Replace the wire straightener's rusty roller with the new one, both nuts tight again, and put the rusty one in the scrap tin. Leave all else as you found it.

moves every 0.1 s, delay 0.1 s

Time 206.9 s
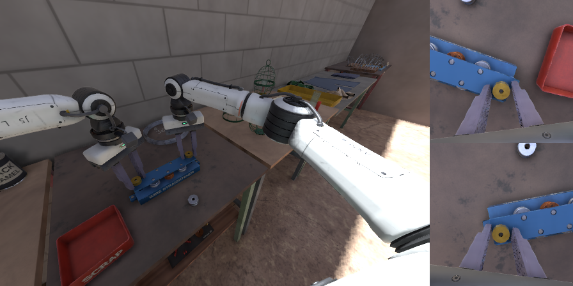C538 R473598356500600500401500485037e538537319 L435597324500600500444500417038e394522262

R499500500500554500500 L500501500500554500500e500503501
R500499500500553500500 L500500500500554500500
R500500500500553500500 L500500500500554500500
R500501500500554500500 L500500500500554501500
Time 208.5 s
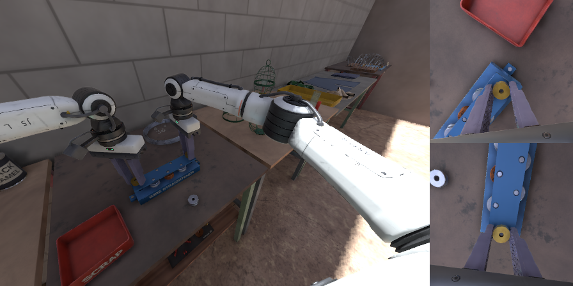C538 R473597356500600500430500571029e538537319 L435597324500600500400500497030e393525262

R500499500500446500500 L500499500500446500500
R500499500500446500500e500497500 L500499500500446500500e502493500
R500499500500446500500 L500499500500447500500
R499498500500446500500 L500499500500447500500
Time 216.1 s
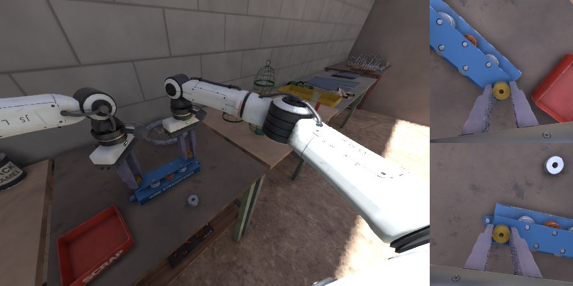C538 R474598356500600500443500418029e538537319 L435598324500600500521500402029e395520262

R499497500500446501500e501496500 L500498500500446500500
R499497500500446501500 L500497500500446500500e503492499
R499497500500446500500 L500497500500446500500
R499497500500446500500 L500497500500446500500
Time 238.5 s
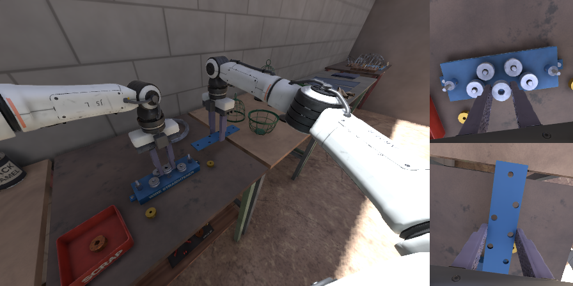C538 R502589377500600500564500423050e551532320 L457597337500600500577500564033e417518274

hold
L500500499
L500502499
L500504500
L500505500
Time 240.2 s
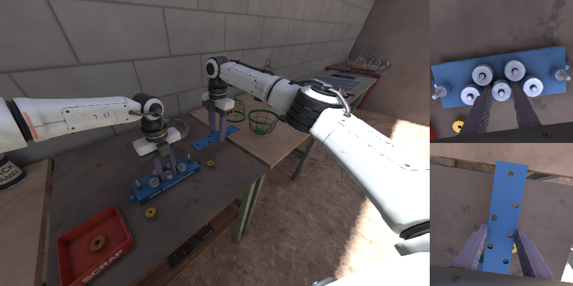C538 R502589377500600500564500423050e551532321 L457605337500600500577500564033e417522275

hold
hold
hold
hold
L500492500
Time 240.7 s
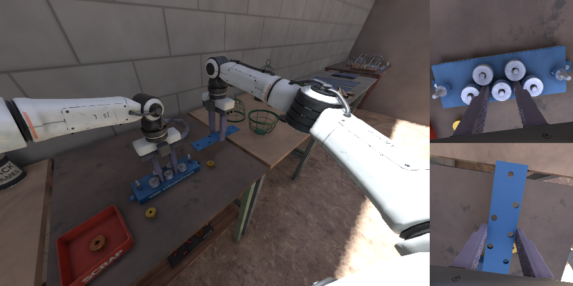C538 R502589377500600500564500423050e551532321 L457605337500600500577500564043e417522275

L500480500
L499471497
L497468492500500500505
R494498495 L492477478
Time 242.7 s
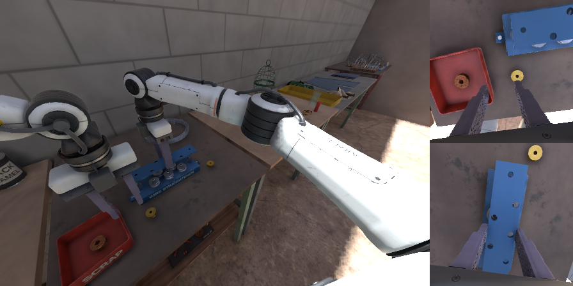C538 R455592341500600500564500423050e524534313 L442591299500600500577500564048e389507249

R499507498
R500505499
R500501500
hold
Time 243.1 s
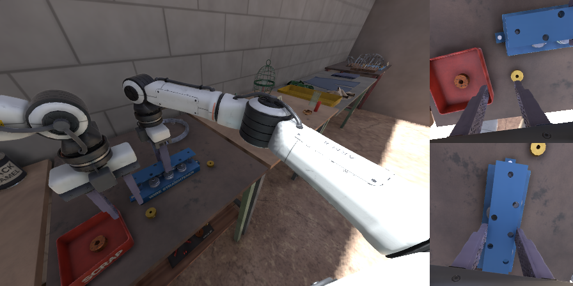C538 R454595340500600500564500423050e524535313 L442591299500600500577500564048e389507249

hold
R500499500
R500501500
R500503500e501499500
R501504500e501499501
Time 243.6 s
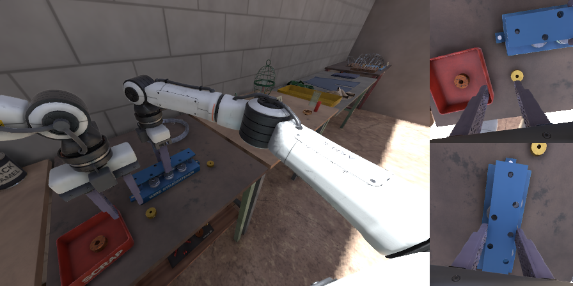C538 R454596340500600500564500423050e524535313 L442591299500600500577500564048e389507249

R500503500e503501500
R500504499e502502500
R500504500
R500503500
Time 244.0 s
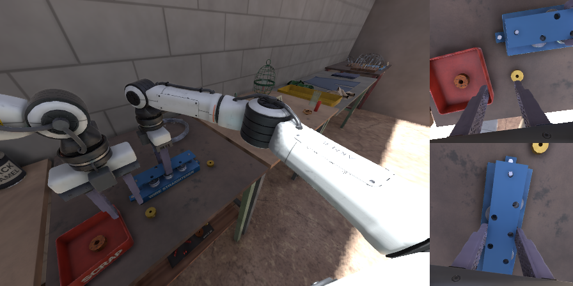C538 R454597340500600500564500423050e524535313 L442591299500600500577500564048e389506249

R500504499
R501504500
R500504500
R500502500
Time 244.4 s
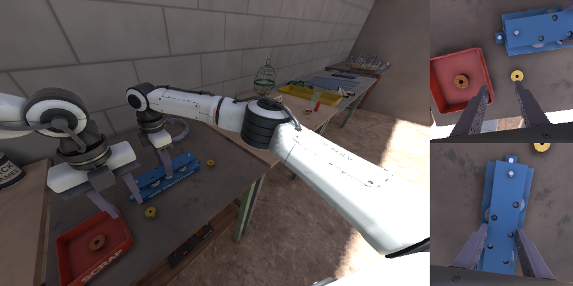C538 R454600340500600500564500423050e524537314 L442591299500600500577500564048e389506249

hold
hold
R500500500500500500510
hold
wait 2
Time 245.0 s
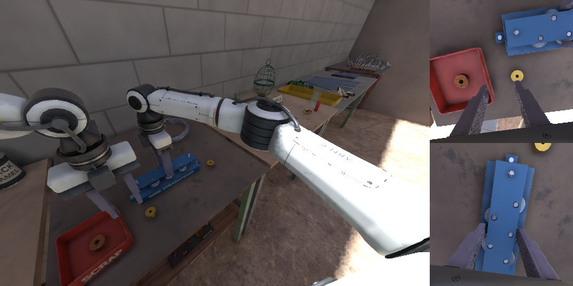C538 R454600340500600500564500423060e524537314 L442591299500600500577500564048e389506249

R500497500
R500488500
R503479501500499500500 L502500502
R512477505500497500500 L509500507
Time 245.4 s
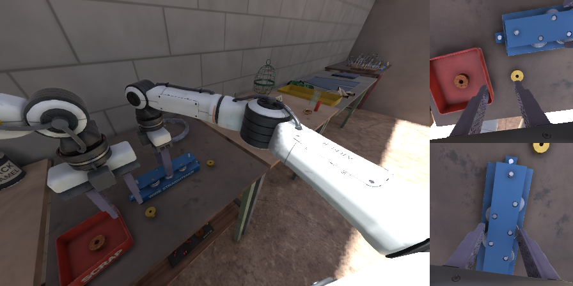C538 R455595341500600500564500424060e525535314 L443591300500600500577500564048e389506249

R523481510500494500488 L516504512
R535490515500489500500 L517515514
R542497518500484500500e540499513 L514524512
R544500519499483500500e542499510 L507523507
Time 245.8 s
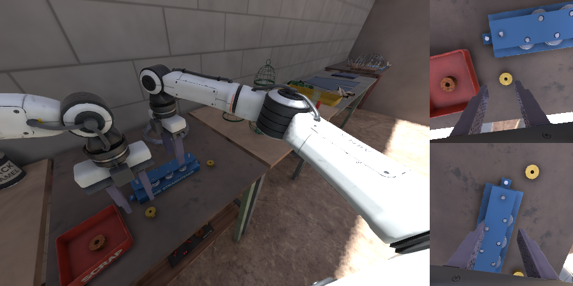C538 R466590346500600501574501433049e533533317 L448595304500600500577500564048e394508255

R545501519499484500500e539500508 L502517502
R545500519500484499500 L500509499
R542504518500483499500
R534516514500483500500
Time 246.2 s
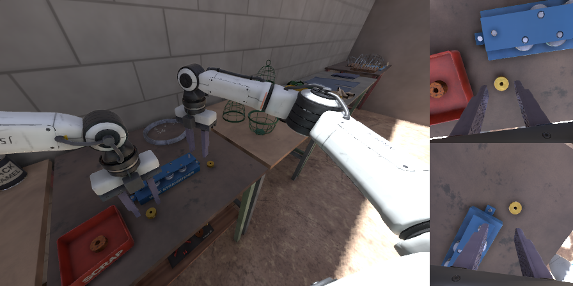C538 R486591354500600500589500454048e551534321 L450602305500600500577500564048e396511259

R523524510500484500500
R511525505500484499500
R502519501500486500500
R499510499500492500500
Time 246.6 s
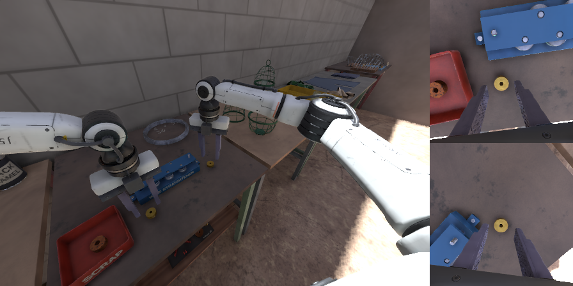C538 R495602358500600500598500480048e561540321 L450602305500600500577500564048e396511259

L500500500
hold
hold
R500507500 L500508500
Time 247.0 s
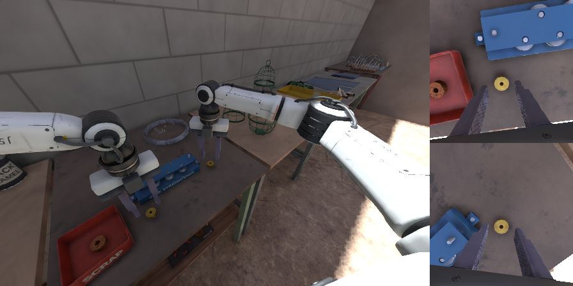C538 R495602357500600500598500482048e560540321 L450602305500600500577500564048e396511259

R500515500 L501516501
R500518500 L501518501
R500516500 L501516501
R500515500e500503500 L500515499
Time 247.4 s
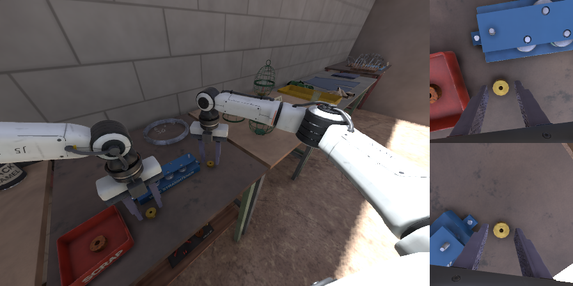C538 R495609357500600500598500482048e560544321 L450609306500600500577500564048e396515261

R500513500 L500512500
R500506500 L500507500
R500502500
hold
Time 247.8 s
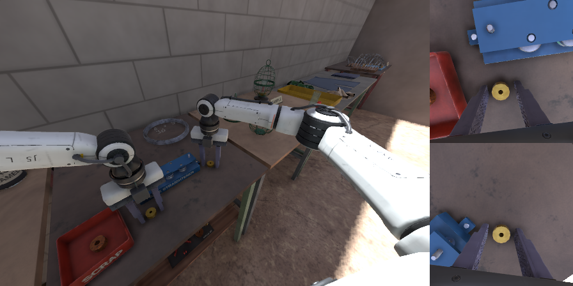C538 R495612358500600500598500482048e560544321 L450613305500600500577500564048e396516262

R500500500500500500471 L500500500500500500471
hold
hold
hold
hold
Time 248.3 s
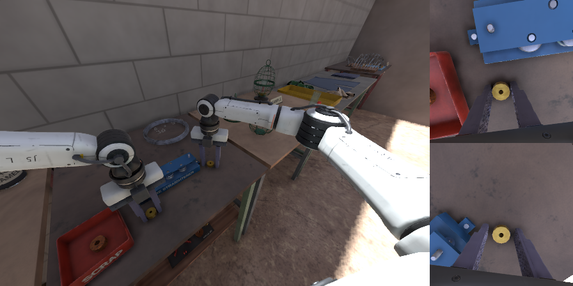C538 R495612358500600500598500482030e560544321 L450613305500600500577500564030e396516262

hold
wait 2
R500491500500492500500 L500490500500493500500
R500481500500484500500 L500480500500485500500
R499476500500482500500 L500475500500482500500
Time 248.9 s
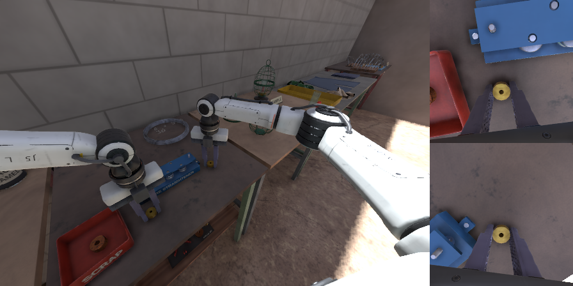C538 R495610357500600500600500490029e561542321 L450610305500600500572500570029e396514260

R500477500500483500500 L500475500500482500500e503483494
R500477500500483500500 L500475500500483500500
R499476499500482500500 L500475501500483500500
R496477499500482500500 L496476505500482500500
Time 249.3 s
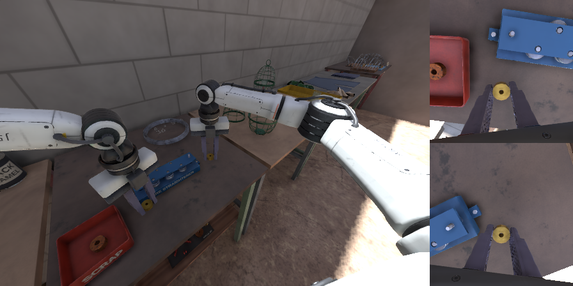C538 R495599358500600500598500517029e560537321 L450599306500600500550500587029e397507257

R493479500500483500500 L492479509500482500500
R486483500500483500500 L489485513500483500500
R481489499500482500500 L486491517500483500500
R478494499500482500500 L485496519500483500500
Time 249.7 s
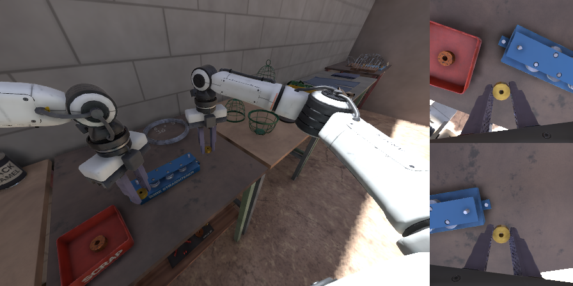C538 R490591357500600500590500544029e554534321 L446590310500600500524500597029e397504256

R478497499500483500500 L484500520500483500500
R477499499500483500500 L484501520500482500500
R477500499501483500500 L485500519500483500500
R480502499501485500500 L486501516500486501500
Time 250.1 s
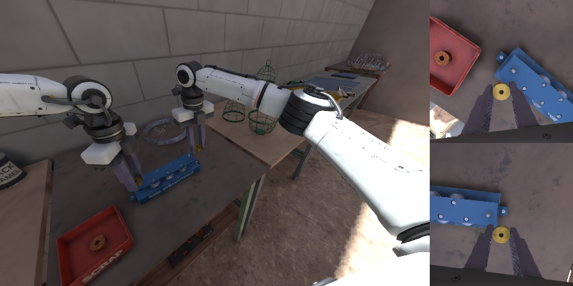C538 R481590357500600499577500564029e546533320 L440590318501600500500500600029e398506258

R483504499500489500500e484498495 L489504513501490501500
R489508499 L494507509501495500500
R495509500500499501500 L497509504500498500500
R499506500 L499506501
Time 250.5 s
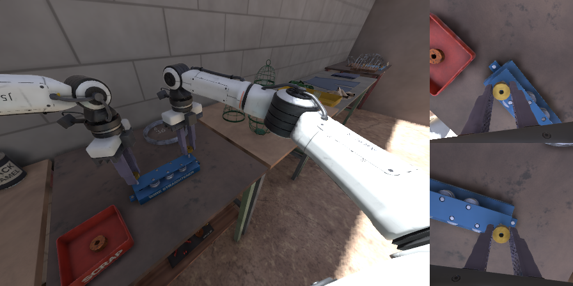C538 R473592356500600500565500576029e538534319 L435592324500600500484500599029e399508260

R500502500500500500500
L500500500
hold
hold
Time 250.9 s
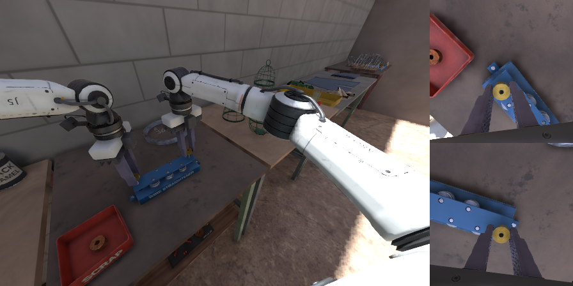C538 R473593356500600500565500576029e538534319 L435594324500600500484500599029e399508261

hold
R500500500 L500501500
R500503500 L500503500
R500505500 L500505500
R500505501 L500505500
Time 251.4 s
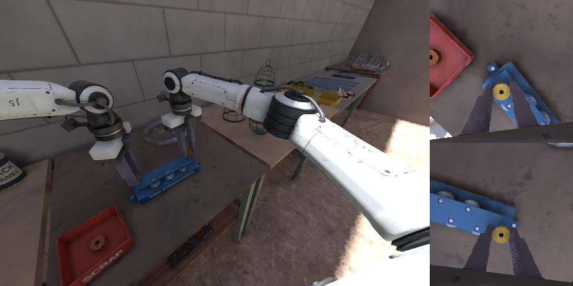C538 R473594356500600500565500576029e538535319 L435594324500600500484500599029e399509261

R500505501 L500505500
R500505500 L500506500
R500505500 L500506499
R500505500 L500504499
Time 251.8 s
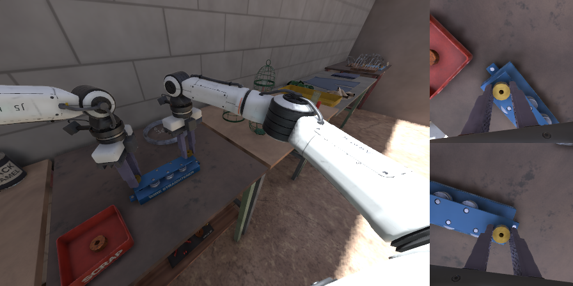C538 R473597357500600500565500576029e538536319 L435597324500600500484500599029e399510261

L500502500
hold
hold
R500502500500510500500 L500502500500511500500
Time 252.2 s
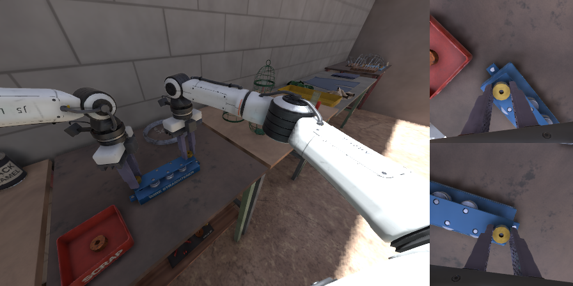C538 R473597357500600500565500576029e538536319 L435597325500600500484500599029e399510262

R500502500500523500500 L500502500500523500500
R500502500500537500500 L500502500500537500500
R500502500500548500500e500499500 L500502500500549500500e496506500
R500502500500553500500 L500502500500553500500
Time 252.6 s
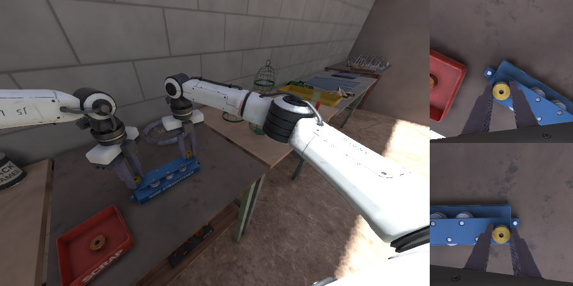C538 R473597357500600500591500542029e538537319 L435597324500600500527500596029e398512262

R500502500500555500500 L500502500500554500500
R500502500500555500500 L500502500500555500500
R499502500500554500500e499499500 L500502500500555500500e497506500
R499502500499554500500 L500502500500554500500
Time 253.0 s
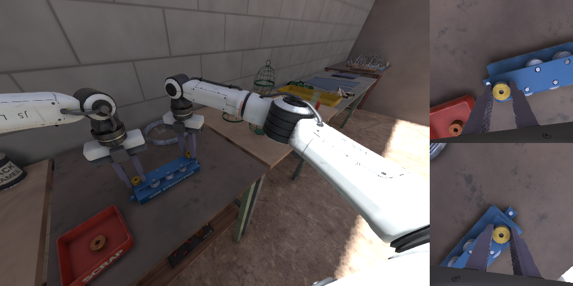C538 R473598357500600500588500452029e538537319 L435598325500600500593500536029e396516262

R499502500500554500500 L500502500500554500500
R499502500500554500500 L500502500500554500500
R499502500500554500500e500499500 L499502500500555500500e498505500
R499502500500554500500 L499502500500555500500
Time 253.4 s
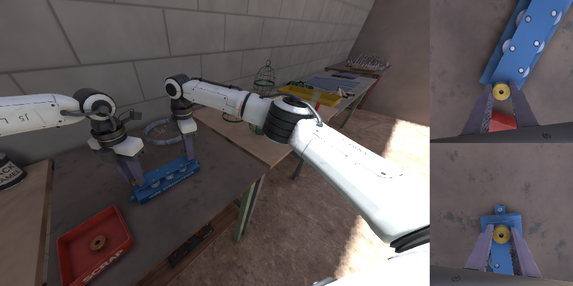C538 R473598357500600500524500403029e538537319 L435598325500600500589500455029e395519262

R499502500500554500500 L499502500500554500500
R499502500500555500500 L499502500500554500500
R499502501500555500500e500499500 L499502500500554500500e498506500
R499502501500554500500 L499502500500555500500
